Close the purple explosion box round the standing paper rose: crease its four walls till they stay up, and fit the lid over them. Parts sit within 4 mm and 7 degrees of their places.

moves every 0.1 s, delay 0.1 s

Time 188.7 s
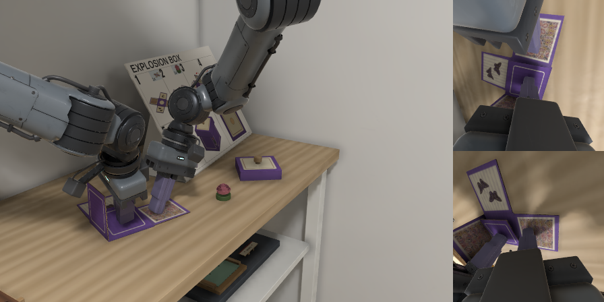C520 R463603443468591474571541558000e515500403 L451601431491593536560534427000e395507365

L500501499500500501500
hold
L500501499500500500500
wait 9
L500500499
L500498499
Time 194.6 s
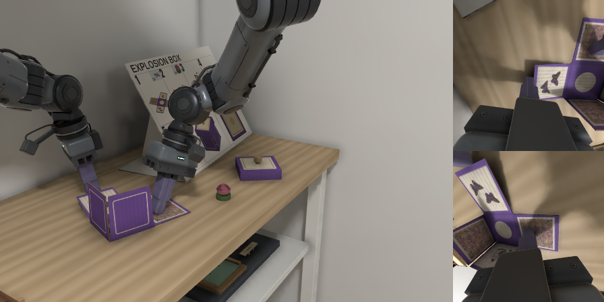C520 R463603443469591474570541558000e515500403 L428599459523597508554494416000e398506376

L506490492491494488500
L508490490488495490500
L509490488490497495500
L511490485493498501500
L514492481494500504500
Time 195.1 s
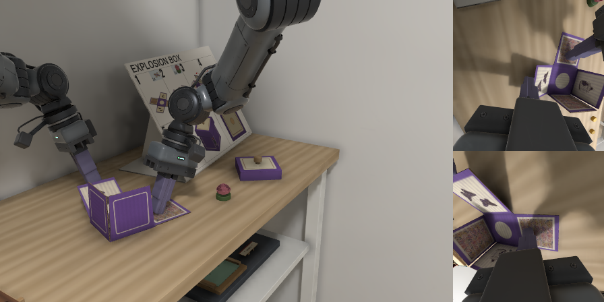C520 R463603443469591474570541558000e515500403 L433592453534594495560475424000e406505376

L514493480495501505500
L515492482498501507500
L518493481500502508500
L518499479
L516506480499500500500
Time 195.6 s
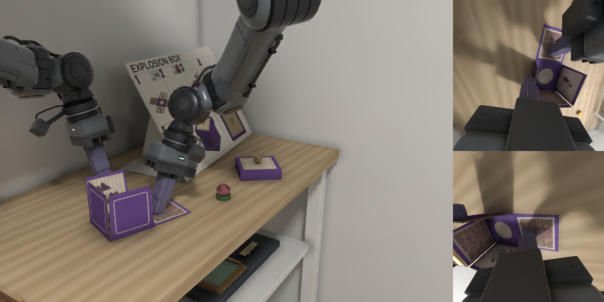C520 R463603443469591474570541558000e515500403 L442589443524597492560479423000e406506367

L515511481498500499500
L513515482498500499500
L510519485
L509520488
L506517492
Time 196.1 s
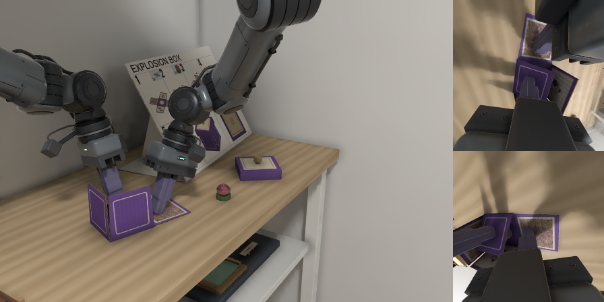C520 R463603443469591474570541558000e515500403 L448598435525596490560476424000e405506365

L502512495
L501508497
L500505498
hold
L500501499
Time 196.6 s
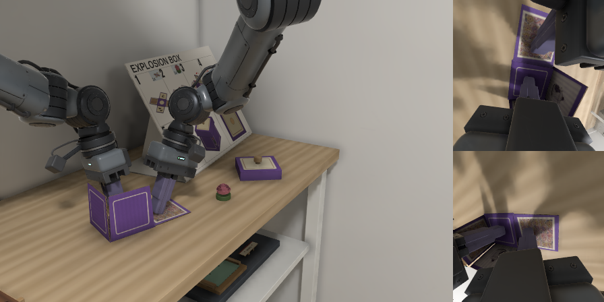C520 R463603443469591474570541558000e515500403 L449602434525596490560476424000e405506366

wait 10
L500498500
L499494501
L496486504
L493479508
L490477513501500500500
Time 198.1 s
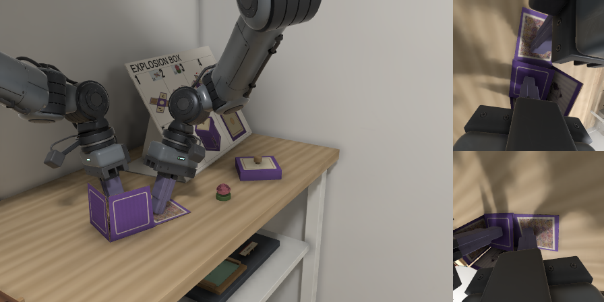C520 R463603443469591474570541558000e515500403 L448597435525596490560476424000e406506365

L487480517501500501500
L485485520501500501500
L485490520501500501500
L490495512501500501500
hold
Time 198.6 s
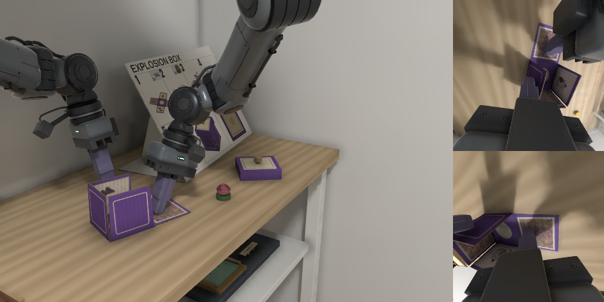C520 R463603443469591474570541558000e515500403 L440588445524597492561479423000e406506368

hold
hold
hold
L499497500502500499500
R500503497 L499493500504500498510
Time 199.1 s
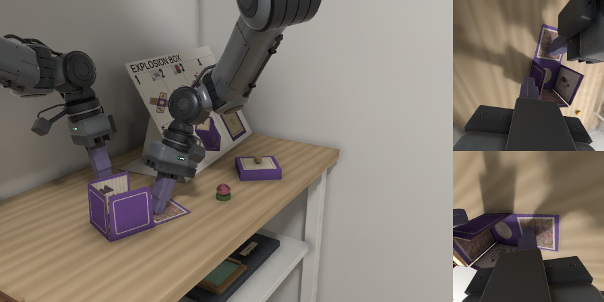C520 R463603443469591474570541558000e515500403 L440588445524597493561479423000e406506367

R500499497 L498487500507499496507e503500480
R501494498 L497482500511499495509e503499472
R505490503503498497500 L497482498513499494500e500498468
R510489509506496493500 L498484497514498493504e496497467
R514494512508495491500 L501490492515498493500e492496464
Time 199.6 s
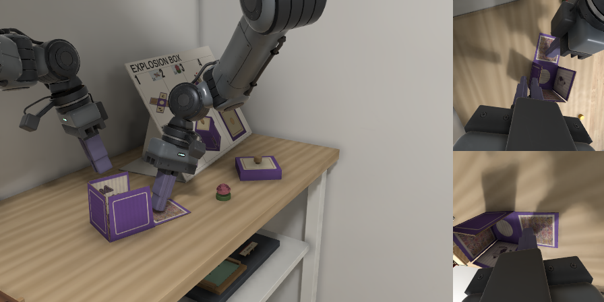C520 R465600444473593476571536561000e518501399 L439579445532594512560489421006e406506352

R517498514509494490500 L503496487515498493506
R518499514509493489500 L504499485514499493500
R517498515509493489500 L504501487513499493500
R516498515509494489500 L502509492509499495500
R514498513509494490500 L501516496
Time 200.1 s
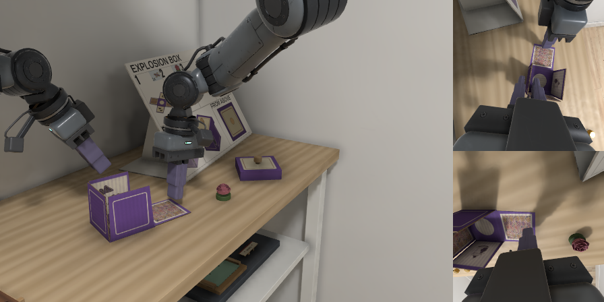C520 R475598452496600493567508574000e524501399 L440579438543582537562502422017e401502336

R510498511506496493500 L500516500
R507499506504498496500 L500512501
R503500503502499498500 L500507500
hold
L499500500
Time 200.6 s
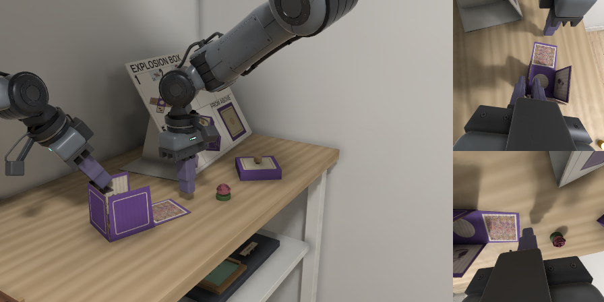C520 R478598455504600499563498577000e527500400 L441585438544582537562502422017e401503338

L499500500500500500482
hold
hold
hold
hold
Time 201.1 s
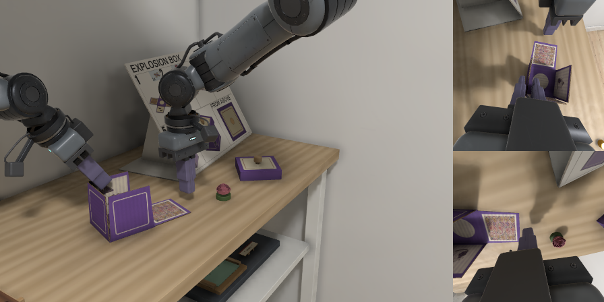C520 R478598455504600499564498577000e527500400 L440585438544582537562502422001e401503338

hold
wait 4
L501500501
hold
hold
hold
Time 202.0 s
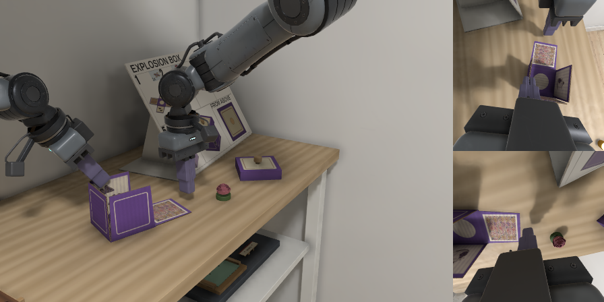C520 R478598455504600499564498577000e527500400 L441585438544582537562502422001e401503338

R500504499
R500509499
R499512499
R499512499
R499510499
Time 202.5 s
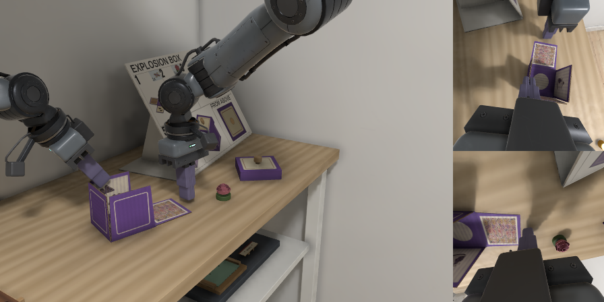C520 R478602455504600499563498577000e525500402 L440585438544582537562502422001e401503338

R499507498
R497503497
R495500496
R494500495
R496500497
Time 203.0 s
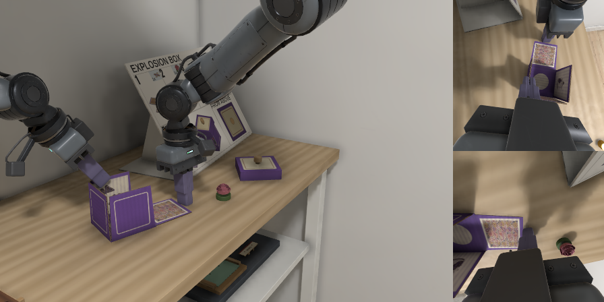C520 R477604454504600500564498577000e524500401 L440585438543582537562502422001e401503338

R497499498501499501500
R497497498502500503500
R497495498505502507500
R497493497508503511500
R497492496508504514500
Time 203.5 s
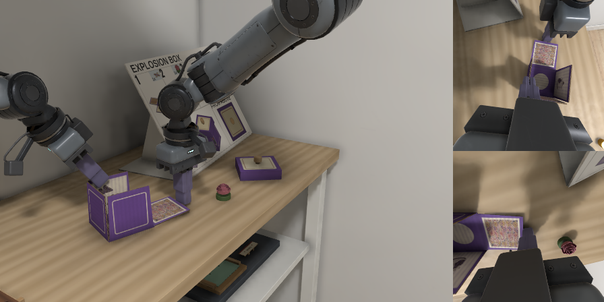C520 R476601453493599509567498574000e532501396 L440585438543582537562502422001e401503338

R496491495505506515500e526501481
R495491495502507515500
R494491495499507515500 L502500501
R492490494494506515500
R490488492490504513500
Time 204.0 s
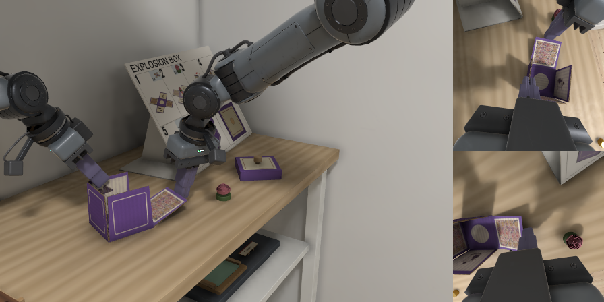C520 R474597452470595511574516566000e541502388 L440585438543583537562502422001e401503338

R488489490490503508500
R486490488492502503500
R483491485493500499500
R482492484494499496500
R481491486495498493500
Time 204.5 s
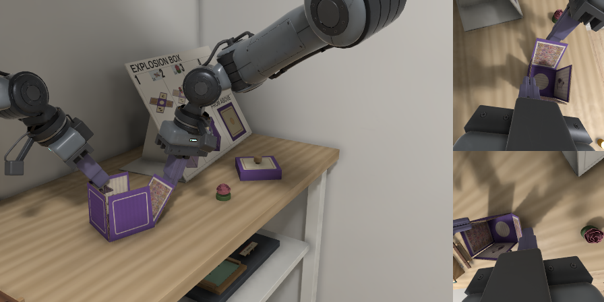C520 R467591445467594499575527560000e536503388 L440585438543582537562502422001e401503338

R480492486495497491500
R479498485494498498500
R479506484493499506500
R482513484492500509500
R483516486493500509500
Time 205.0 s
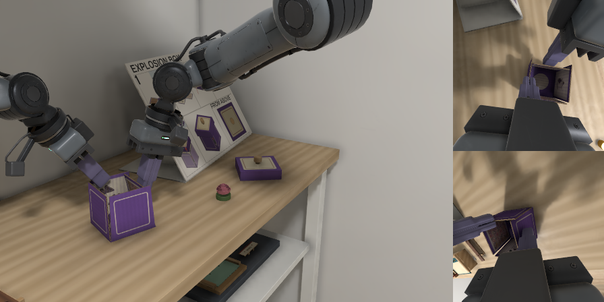C520 R455593436465592485573537558000e526504390 L441585438543582537562502422001e401503338

R485518489494500507500
R489520491496500505500
R493516495498500503500
R497510497499500502500
R499506499
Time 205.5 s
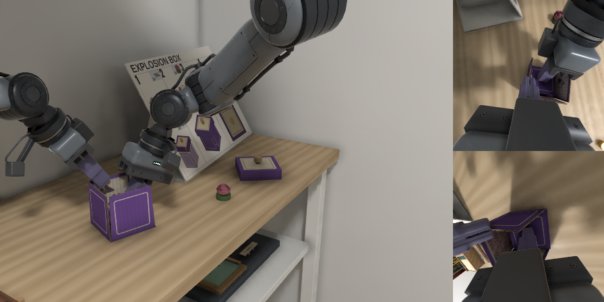C520 R451600433458589480569545556000e520503393 L440585438544582537562502422001e401503338

R500504499
hold
hold
R500501500
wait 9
R500498500
R501495501501500499500
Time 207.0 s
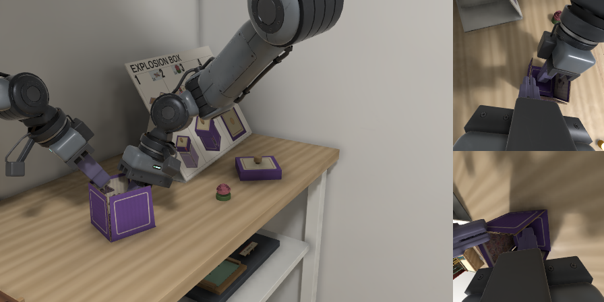C520 R451601432458589480569545556000e520503393 L441585438544582537562502422001e401503338

R504487503502500497500
R508481506503500495500
R513479510505500494500
R517479514507500492500
R520484515507500490500
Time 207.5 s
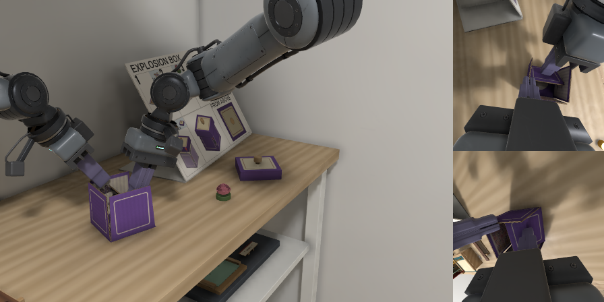C520 R456591437468594488574533559000e527504390 L441585438544582537562502422001e401503338

R519489516507500491500
R512495511505500495500
R504499503
hold
hold
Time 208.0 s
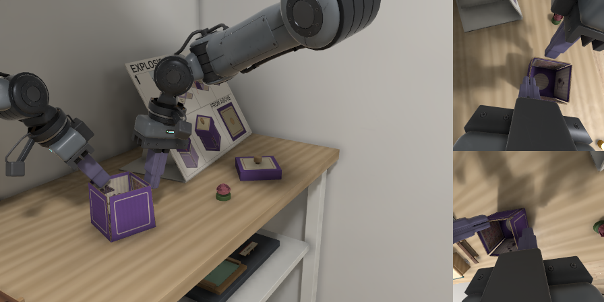C520 R462588441476597494576523561000e530503390 L440585438544582537562502422001e401503338

R500500500
L500500500500500500517
hold
hold
hold
hold
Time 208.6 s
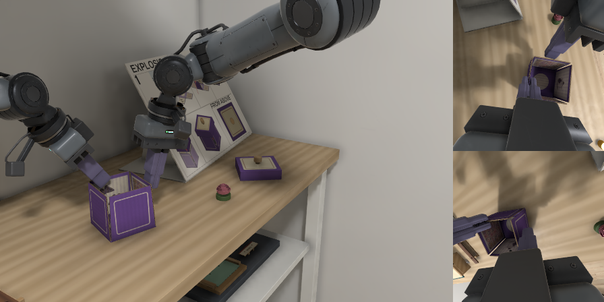C520 R462588441476597494576523561000e530503390 L441585438544582537562502422018e401503338

hold
L500499500
R503497502 L500494500
R507492505500500499510 L499488500
R514486510501501499507 L497482503
R520482514502503499523 L492480507499500501500
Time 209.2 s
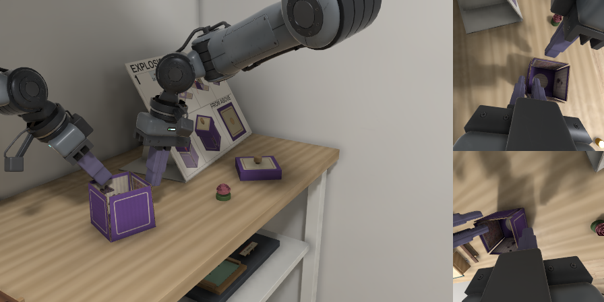C520 R464586443476597495576522561000e532503390 L440581438544582537562502422018e401503337

R528485514505506498500 L482492517497500503500
R532489514508510497533 L471505525495500504500e496508529
R534491514510511497500 L469510526495500504500e496507533
R535494515510511497540 L473510523496500503500
R535505515510511497531 L480507517497500502500
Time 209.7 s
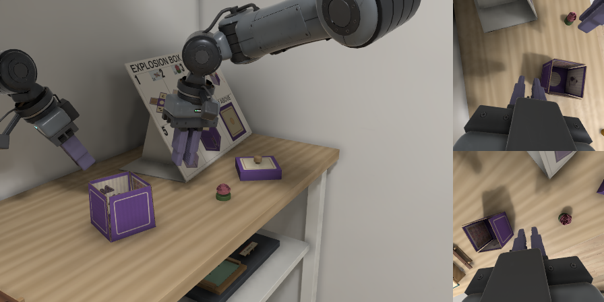C520 R480578451481598511586511550029e546501383 L427580449539587532562501422018e398506350

R534515515509511497519 L487504511498500502500
R529520512508509498500 L495502504
R523522510506506498500
R515518506504504498500
R508510504
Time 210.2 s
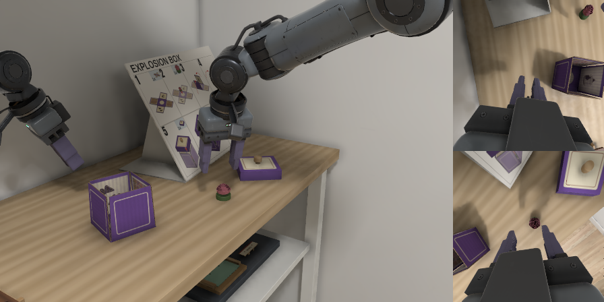C520 R497588458489595528593500536055e554498381 L423582453537588529562500422018e397506354

R503504502501501500500
L500500500
hold
hold
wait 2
R500506501
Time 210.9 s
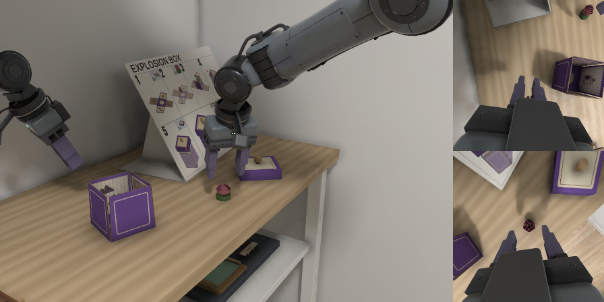C520 R497589459489595529594500535055e554498381 L423581453537588529562500422018e397506354

R499513503500500500497
R498517505
R498519506
R498517505
R498512504500500500496
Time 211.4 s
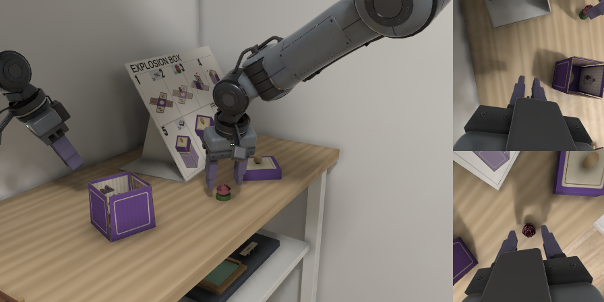C520 R497597461489595528594500535052e549499385 L423581453537588529562500422018e397506354

R500507503
hold
hold
R500500499500500500479
hold
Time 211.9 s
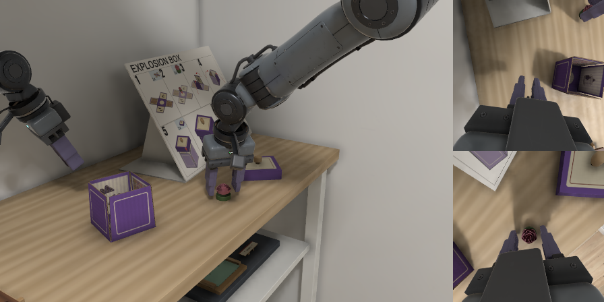C520 R496600462489595529594500535041e548500386 L423581453537588529562500422018e397506354

R500500500
hold
hold
hold
R498494499
R495487497500499500500
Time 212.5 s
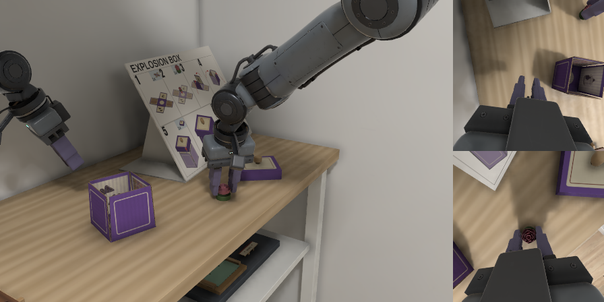C520 R496599462489595529594500535031e548499385 L423581453537588529562500422018e397506354

R491477494500497500500e511497496
R488467492500496500500
R484460490500495500500
R478460487500494500500
R470468482500494500500
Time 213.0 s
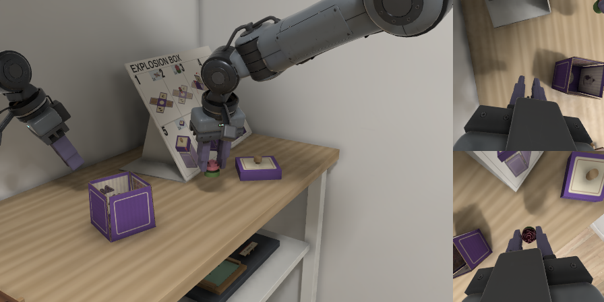C520 R488581457487595528590500543031e553498381 L423581453537588529562500422018e397507354

R463477478500493500500
R458488474500492500500
R456497473500492500500
R456501474500493500500
R457501474500493500500e485504508
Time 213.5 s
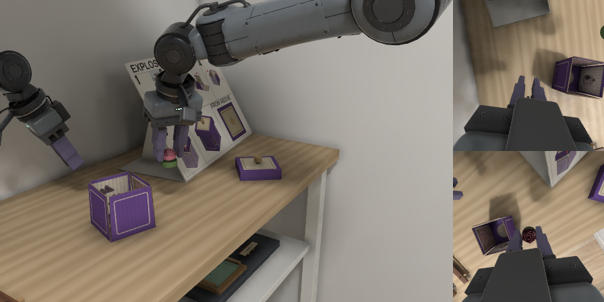C520 R463574441483595526583500556031e547501380 L423581453537588529562500422018e397507354

R461501476500494501500e485503509
R466501479500494500500e486503507
R475501484500496500500e488503505
R485501491499498500500e493502503
R495500496e497501501
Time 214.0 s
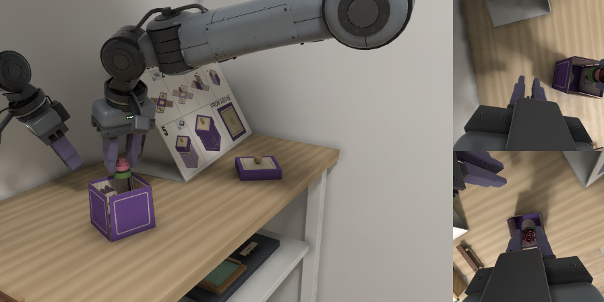C520 R449575432481595524578500562031e540503384 L423582453537588529562500422018e397507354

R499499499500499500500
hold
hold
R500506500
R500514500
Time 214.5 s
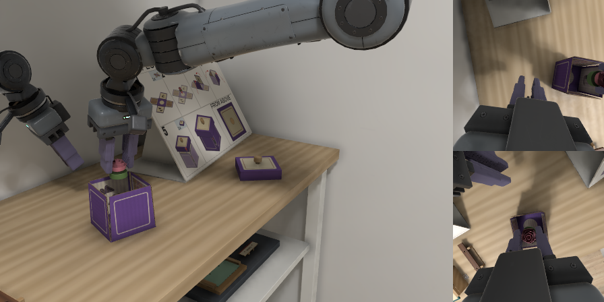C520 R449576432481595524578500563031e540502385 L423581453537588529562500422018e397507354

R500522500
R500529500
R500533500
R500532500
R500527500
